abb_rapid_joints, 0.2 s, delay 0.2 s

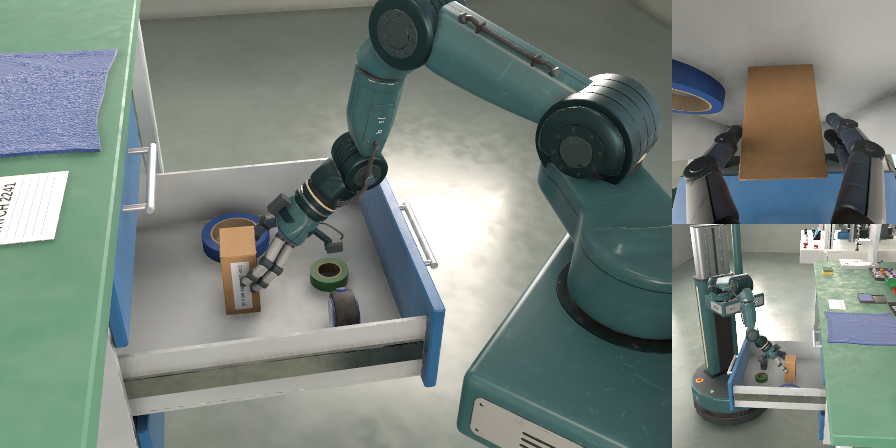R joints 49 -43 67 101 120 38 105, 581 -22 75, 52 49 -70, -69 73 0, 84, tips 0 -50 122, 10 48 124, -10 48 124. Torso joints 500. Camera 7 592 751, 46 -67 -59, -82 -57 0
MoveAbsJ [48.6,-43.5,67.0,100.7,120.4,38.1,104.6], vmax, fine, tool0;
g_MoveTo 83.7;
Set_thumb [0.0,-49.8,122.0];
Set_index [9.7,48.4,123.5];
Set_middle [-9.7,48.4,123.5];
Set_torso [499.5];

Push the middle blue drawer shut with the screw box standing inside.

MoveAbsJ [52.6,-43.7,54.7,112.3,114.6,36.9,107.1], vmax, fine, tool0;
g_MoveTo 84.1;
Set_index [9.7,48.8,123.5];
Set_middle [-9.7,48.7,123.5];
